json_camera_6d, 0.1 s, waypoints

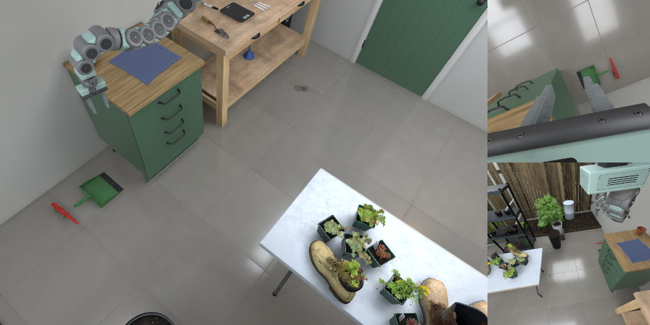R -658 -252 1474, -7 56 82, -76 50 -41, 50. Base. Camera 2268, 7 -55 -83
{"arm": {"position": [-0.658, -0.252, 1.474], "rotation": [0.642, 0.656, -0.396, -0.763, 0.503, -0.406], "gripper": 0.050}, "base": [0.000, 0.000, 0.000]}

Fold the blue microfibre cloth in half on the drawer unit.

{"arm": {"position": [-0.653, -0.269, 1.499], "rotation": [0.580, 0.699, -0.419, -0.811, 0.448, -0.376], "gripper": 0.050}, "base": [0.000, 0.000, 0.000]}
